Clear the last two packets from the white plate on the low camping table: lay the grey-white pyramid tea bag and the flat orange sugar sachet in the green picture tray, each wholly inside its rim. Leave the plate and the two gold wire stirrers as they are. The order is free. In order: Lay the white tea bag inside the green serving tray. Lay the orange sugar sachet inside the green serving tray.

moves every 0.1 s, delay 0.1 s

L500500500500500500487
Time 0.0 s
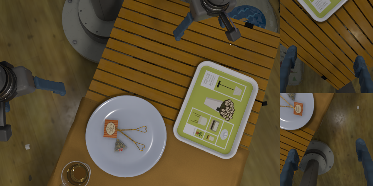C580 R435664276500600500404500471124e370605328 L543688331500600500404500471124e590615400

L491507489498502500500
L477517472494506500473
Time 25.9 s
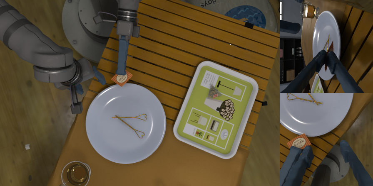C580 R462705293514599502408513462060e392634348 L484718304488541409505591540001e550644400

hold
hold
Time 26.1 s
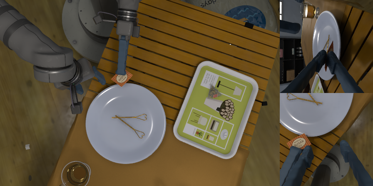C580 R462705293514599502408513462060e392634348 L484718304488541409505591540001e550644400

hold
hold
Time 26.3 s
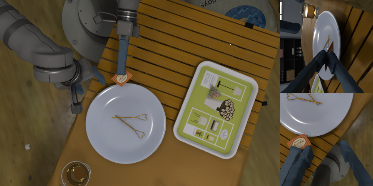C580 R462705293514599502408513462060e392634348 L484719304488541409505591540001e550644400

hold
hold
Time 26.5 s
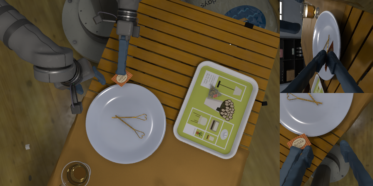C580 R462705293514599502408513462060e392634348 L484719304488541409505591540001e550644400

hold
hold
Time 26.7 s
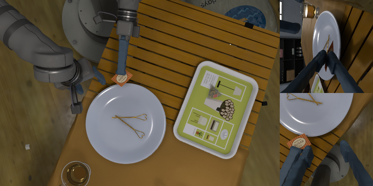C580 R462705293514599502408513462060e392634348 L484719304488541409505591540001e550644400

hold
hold
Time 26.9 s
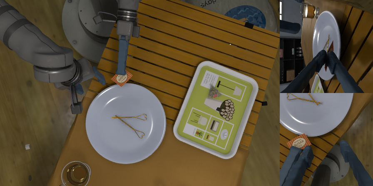C580 R462705293514599502408513462060e392634348 L484719304488541409505591540001e550644400

L503499498
L520496490503498500500e514493494
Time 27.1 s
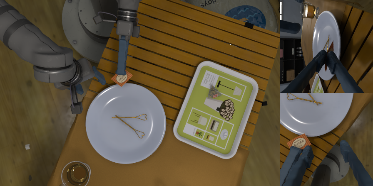C580 R462705293514599502408513462060e392634348 L484718304488541409505591540001e550644400

L539492480506495500500e526487490
L554490473509493501500e534482487
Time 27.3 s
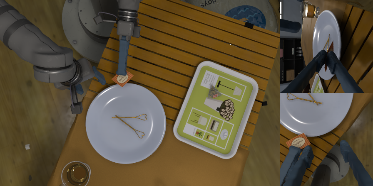C580 R462705293514599502408513462060e392634348 L487718303489542410505591541001e553643399

L560490470510493501500e535480485
L562492469511492501500e533479484
